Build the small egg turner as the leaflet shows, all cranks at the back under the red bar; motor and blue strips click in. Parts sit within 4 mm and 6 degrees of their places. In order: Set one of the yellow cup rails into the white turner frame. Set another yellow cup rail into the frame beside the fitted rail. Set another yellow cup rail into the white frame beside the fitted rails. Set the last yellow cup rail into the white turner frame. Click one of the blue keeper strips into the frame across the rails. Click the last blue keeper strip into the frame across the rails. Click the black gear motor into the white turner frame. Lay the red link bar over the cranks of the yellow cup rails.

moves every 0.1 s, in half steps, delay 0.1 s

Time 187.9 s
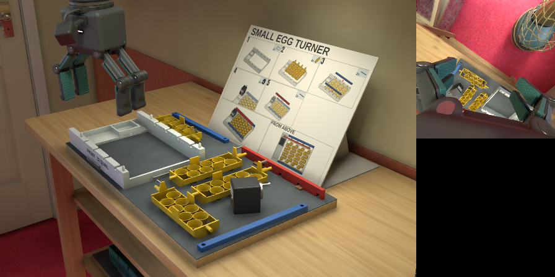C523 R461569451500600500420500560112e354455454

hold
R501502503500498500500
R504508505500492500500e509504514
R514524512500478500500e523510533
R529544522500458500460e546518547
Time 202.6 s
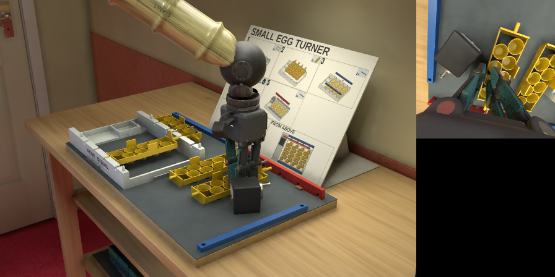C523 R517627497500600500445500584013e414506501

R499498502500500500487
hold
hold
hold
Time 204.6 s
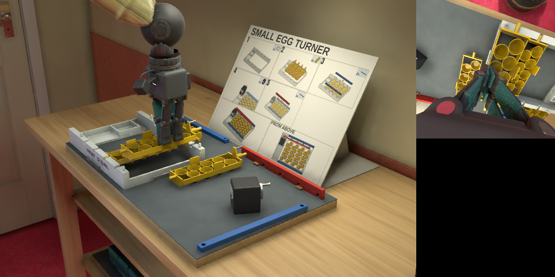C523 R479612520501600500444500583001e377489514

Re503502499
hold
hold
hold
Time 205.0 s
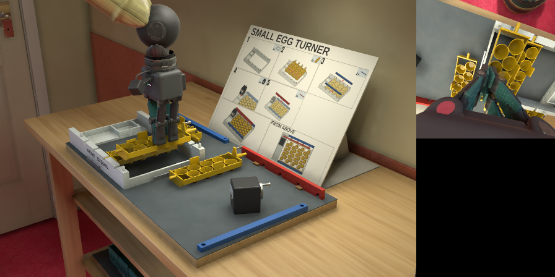C523 R477613521500600500444500583001e376490515

hold
hold
hold
hold
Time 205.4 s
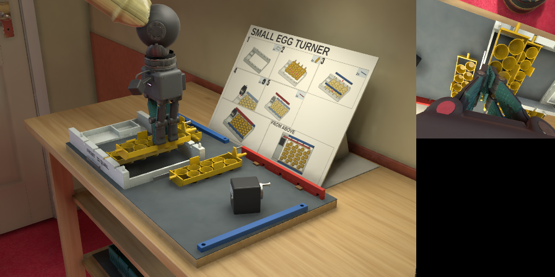C523 R477613521500600500444500583001e376489515

hold
hold
R498510499
R497520496
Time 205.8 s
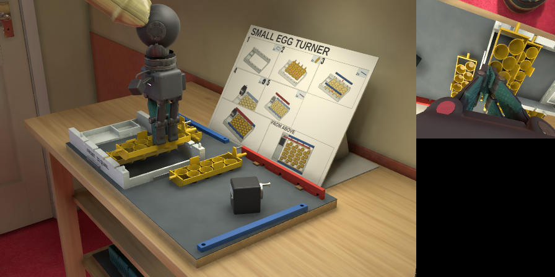C523 R477613521500600500444500583001e376489515

R499530497
R500534500
R498530504500498500500
R495524506
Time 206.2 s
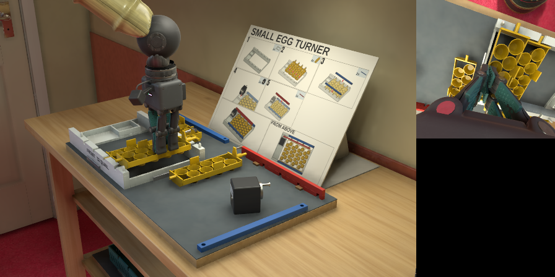C523 R477619520500600500444500583001e379491515

R495514504
R499506502
hold
hold
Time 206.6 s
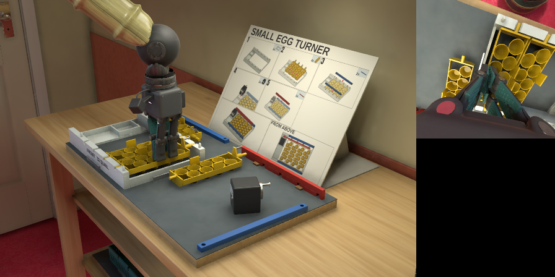C523 R476623521500600500443500582001e380493516

hold
R498500499500500500510
R498500499500500500506
hold
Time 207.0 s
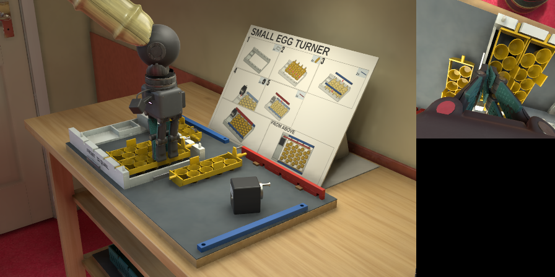C523 R476623521500600500443500582010e380493516

hold
hold
hold
hold
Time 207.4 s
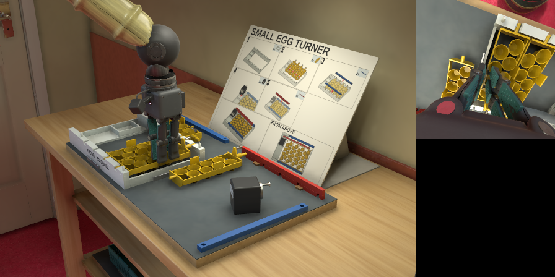C523 R476623521500600500443500582012e380493516

hold
R500490500e494500503
R500480500e489496503
R499472502
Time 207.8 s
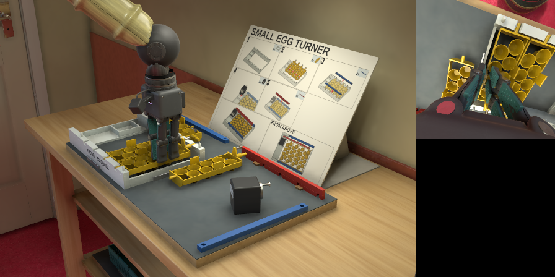C523 R476622521500600500443500582012e380493516

R502470501500500500518
R518480500
R537494503500502500500
R558502506
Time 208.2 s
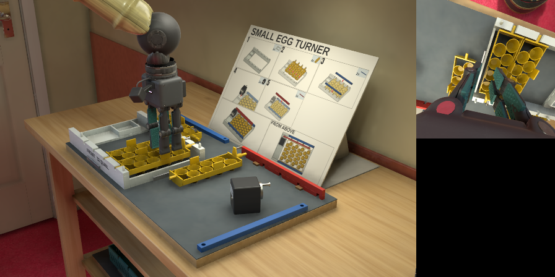C523 R478617521500600500443500582030e379491515

R568502504500502500500
R553498503e538524500
R530498502
R512498504
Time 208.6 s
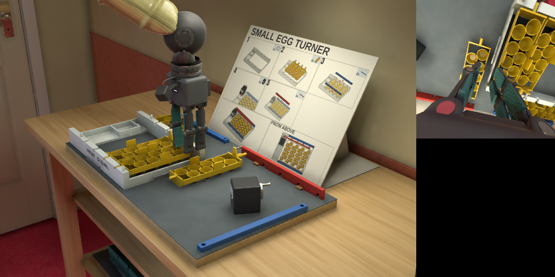C523 R491617522499600500444500583030e388496515

hold
hold
hold
hold
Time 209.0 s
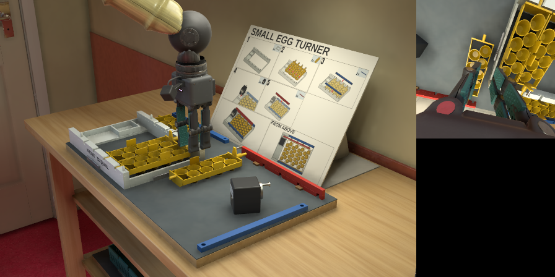C523 R492617522500600500444500583030e389497515

hold
hold
hold
hold
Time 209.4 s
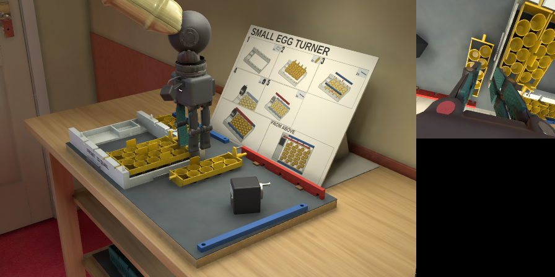C523 R492617522500600500444500583030e389497515

R498510499500502500483
R498520499
R500530500
R500534500
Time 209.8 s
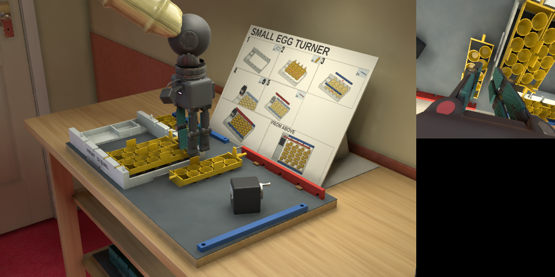C523 R492619522500600500445500584016e390498515

R500532500
R500522500
R498514499
R498506499
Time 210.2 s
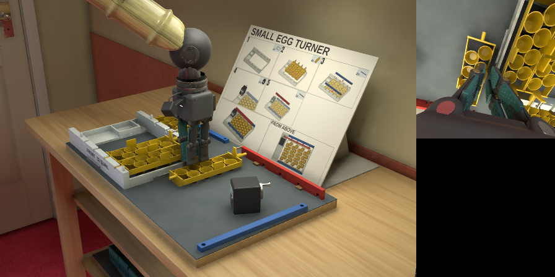C523 R492626522500600500445500584013e393500516

R500502500
R500500500500500500487
hold
hold
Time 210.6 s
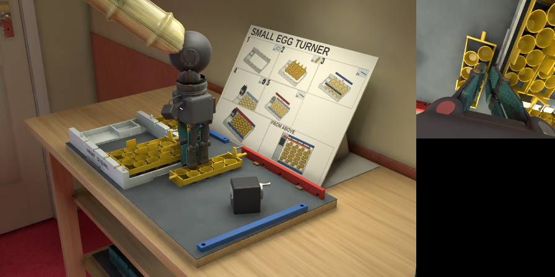C523 R492627522500600500445500584008e393501516

hold
hold
hold
hold
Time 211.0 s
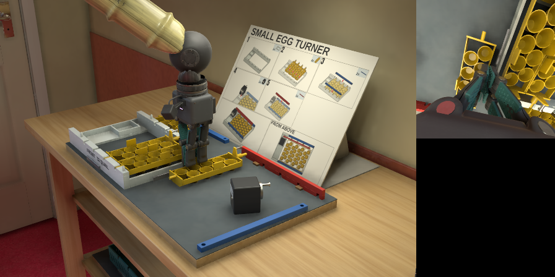C523 R492627522500600500445500584001e393501516

R500492500
R500482500e489496503
R497460501e481486501
R496440503e475478496
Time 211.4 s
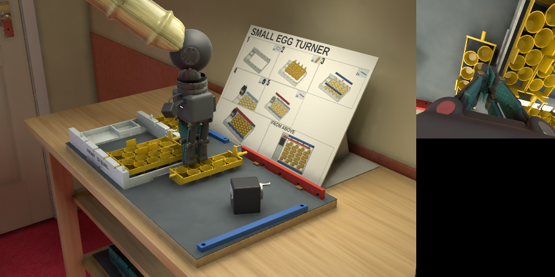C523 R492625522500600500445500584001e392500516

R487432507
R474440516
R447462533
R421482551500498500500e425484526
